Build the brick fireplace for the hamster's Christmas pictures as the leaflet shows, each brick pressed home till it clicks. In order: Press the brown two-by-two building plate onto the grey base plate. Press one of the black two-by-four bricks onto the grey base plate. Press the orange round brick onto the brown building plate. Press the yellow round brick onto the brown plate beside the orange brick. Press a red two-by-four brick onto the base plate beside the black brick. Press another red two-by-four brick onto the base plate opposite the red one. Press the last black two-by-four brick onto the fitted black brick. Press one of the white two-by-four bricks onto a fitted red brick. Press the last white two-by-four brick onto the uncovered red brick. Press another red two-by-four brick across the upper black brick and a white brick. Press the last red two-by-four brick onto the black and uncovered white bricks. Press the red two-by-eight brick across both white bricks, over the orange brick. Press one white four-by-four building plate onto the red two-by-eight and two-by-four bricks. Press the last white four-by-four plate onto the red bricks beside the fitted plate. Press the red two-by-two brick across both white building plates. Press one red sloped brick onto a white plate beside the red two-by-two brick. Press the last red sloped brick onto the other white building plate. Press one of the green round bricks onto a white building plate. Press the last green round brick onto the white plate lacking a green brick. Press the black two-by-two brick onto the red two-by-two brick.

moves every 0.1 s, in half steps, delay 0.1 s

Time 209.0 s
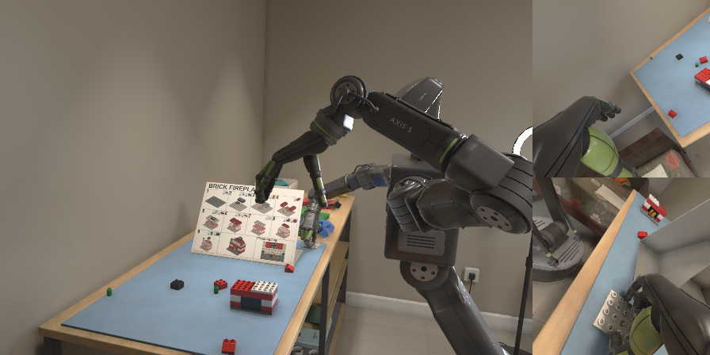C510 R554649678500600500460500408033t515514609i515580610m506543574r490540566l479539559e606568655 L517545446500600500596500472096t515512623i521394624m504394625r487393622l472396602e595530398

Rt501503498i501496498
Rt500500501i500499500
Rt500502500i500497500m500500498r500501498l500500498
Rt500503500i500496500m500500497r500500497
Rm500500497l500500497
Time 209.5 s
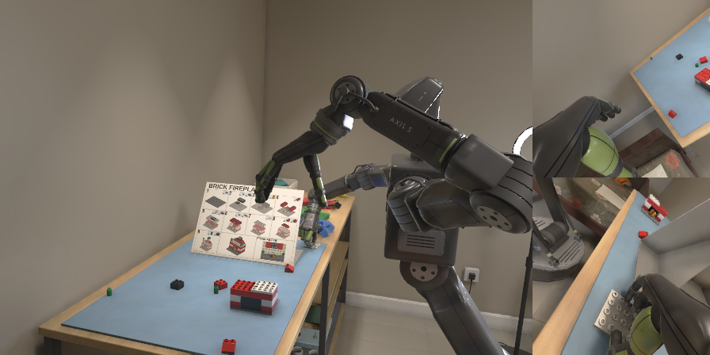C510 R554649678501600500460500408030t516516608i516578608m506543573r490540565l479539558e606568655 L517545446500600500596500472096t515512623i521394624m504394625r487393622l472396602e595530398

Rm500500497r500500497
Rm500500497r500500497l501501498
Rm500500497r500500497l501501498
hold
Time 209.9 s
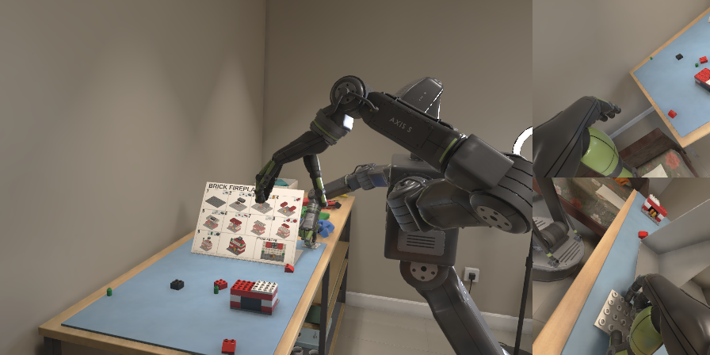C510 R554649678501600500460500408030t516516608i516578608m506543569r490540561l479540556e606568655 L517545446500600500596500472096t515512623i521394624m504394625r487393622l472396602e595530398

R501488498m500500497r500501498l500500498
R501470496
R506452479
R512444449500498500500t500504499m500501498r499501498l500501499
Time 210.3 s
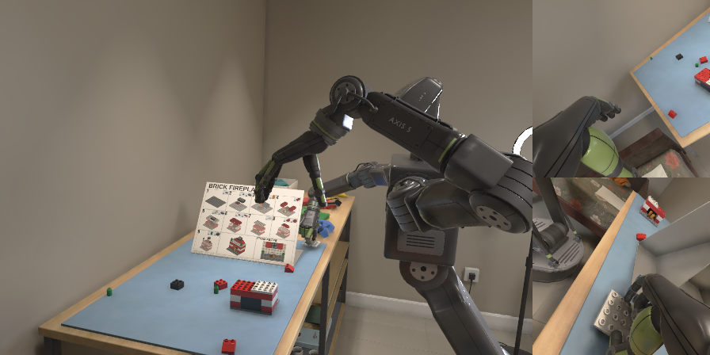C510 R554647678501600500460500408030t516516608i516577608m506543566r490541559l479540554e608566656 L517545446500600500596500472096t515512623i521394624m504394625r487393622l472396602e595530398

R519446422500496500500
R523458407
R522468399499496502500
R519472396
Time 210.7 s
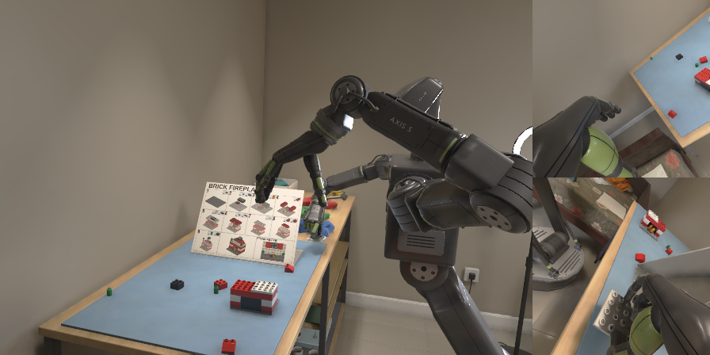C510 R558635661500600501462501408030t516516608i516578609m506544565r490542558l478541552e624558657 L517545446500600500596500472096t515512623i521394624m504394625r487393622l472396602e595530398

R512474396500496500500
R501476393
R489478393497496500500
R479482396497496500500
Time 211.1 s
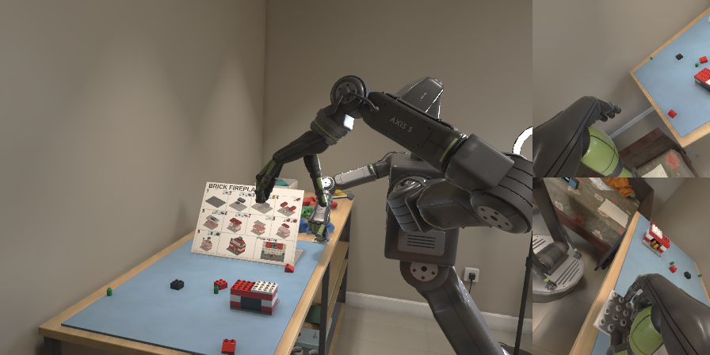C510 R560630638500600501464501407030t516516608i516578609m506544564r490542558l478541552e634555656 L517545446500600500596500472096t515512623i521394624m504394625r487393622l472396602e595530398

R467488402500496500500
R456490403
R445494408498496499500e428508508
R438496413e412506503
